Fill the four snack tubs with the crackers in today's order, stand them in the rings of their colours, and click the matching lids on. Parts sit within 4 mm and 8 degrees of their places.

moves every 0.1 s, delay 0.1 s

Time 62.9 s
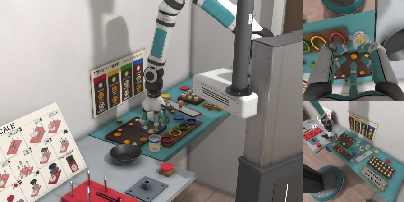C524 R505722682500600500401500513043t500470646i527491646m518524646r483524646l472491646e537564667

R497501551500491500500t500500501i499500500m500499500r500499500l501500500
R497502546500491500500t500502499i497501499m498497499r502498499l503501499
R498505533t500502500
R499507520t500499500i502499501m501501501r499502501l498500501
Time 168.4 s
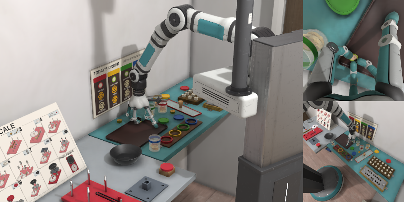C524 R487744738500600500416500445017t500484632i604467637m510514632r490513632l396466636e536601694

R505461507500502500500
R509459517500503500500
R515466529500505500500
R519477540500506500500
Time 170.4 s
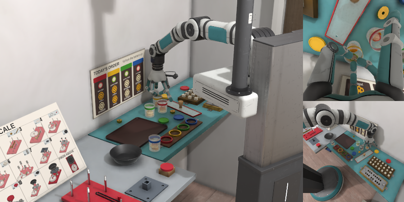C524 R510731790500600500407500464017t500484632i606466636m511513632r491513633l399467639e556620712

R501499499
hold
Rt500501499i503499498
Rt500499500i502499499m500499500r500499500
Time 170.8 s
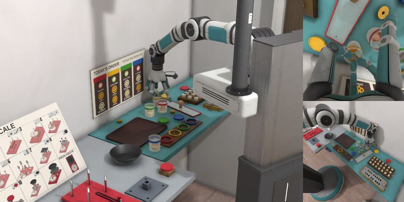C524 R510731790500600500407500464017t500484632i602467639m510513632r491513633l399468639e556620712

Rm500501500r500501500
Rt500499500m501501500r499501500
Rt500498500i503499498m502503500r498503500l497499498
Rt500494500i506498495m504505500r496505500l493498495
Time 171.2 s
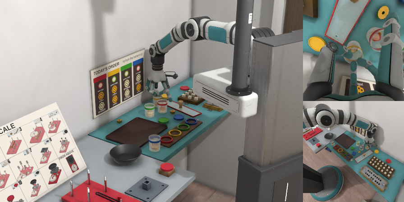C524 R510731790500600500407500464019t500483632i604466637m511514632r490514633l398467639e556620712

Rt500491501i507498494m505508501r494508500l491497493
Rt500491501i504499496m505508501r494508500l493497494
Rt500494500i504499497l495498495
Ri504499497m502503500l497499497
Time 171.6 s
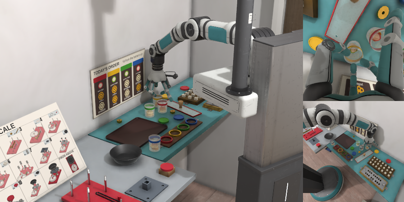C524 R510731790500600500407500464037t500474633i607465634m516521633r485521633l390464632e556620712

Ri503499498l497499497
Ri504499497
Ri503499497
hold
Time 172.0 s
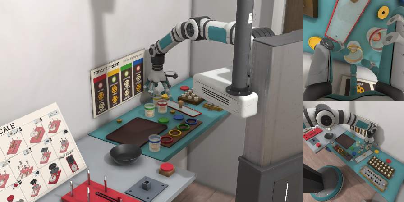C524 R510731790500600500407500464041t500472632i611464631m517523633r483523633l389464631e556620712

Rl497499497
hold
hold
R502489499
R504480497
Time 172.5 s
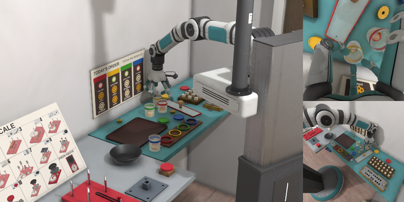C524 R510730790500600500407500464041t500472632i612464629m517523633r483523633l388464630e556618712

R513478492
R522482485
R523489484
R519498486
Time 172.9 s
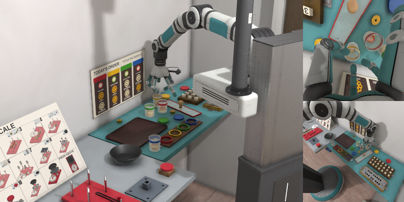C524 R516722786499600501407500464041t500472632i613464629m517523633r483523633l388464630e559600712

R512502492
hold
hold
hold
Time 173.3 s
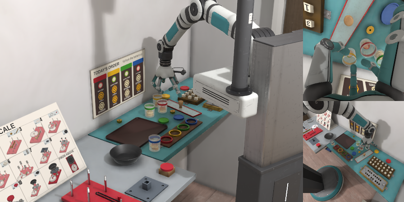C524 R520723783500600500407500464041t500472632i613464629m517523633r483523633l388464630e560598712

R501499499
Rt500495505i498501502m503504504r497504504l501500501
Rt500482512i490503508m512517513r488517513l509503507
Rt500456516i480506514m526536516r474535516l518506513
Rt500448510i476507515m531543510r469543510l523508514
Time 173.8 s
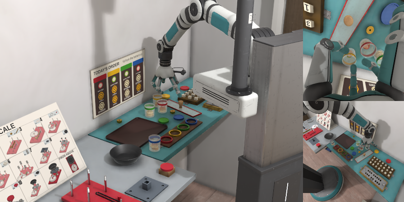C524 R520723783500600500407500464052t500466638i610464632m520528638r480528638l390464632e559598712

Rt500458502i481506510m523532502r477532502l518506510
Rt500477497m514519497r486519497
hold
hold
